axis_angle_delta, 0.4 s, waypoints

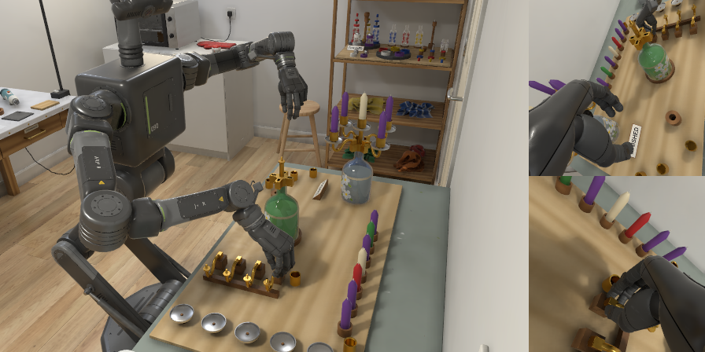R 506 -195 820, 0 0 -100, 100 0 0, 5, tips 16 35 124, 22 56 126, 3 54 125, -12 54 122, -27 51 109. L 380 258 1056, 0 0 -100, -64 76 0, 47, tips 14 -16 124, 24 -78 125, 6 -77 125, -10 -40 66, -21 -39 60. Base. Camera 805 -1046 1571, -32 82 -48, 93 36 -2

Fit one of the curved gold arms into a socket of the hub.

right position: 0.3 0.5 5.0; rotation: -0.04 0.02 1.00 12.6; gripper: 0.0; thumb: 0.2 2.3 -0.9; index: -0.2 -1.7 -0.7; middle: 0.0 -0.4 -0.2; ring: 0.1 -0.4 -0.2; little: 0.0 0.0 0.0
left position: 0.0 0.0 0.0; gripper: 4.6; thumb: 0.0 0.0 0.0; index: 0.0 0.0 0.0; middle: 0.0 0.0 0.0; ring: 0.0 -0.1 -0.1; little: 0.0 0.0 0.0
base: 0.0 0.0 0.0
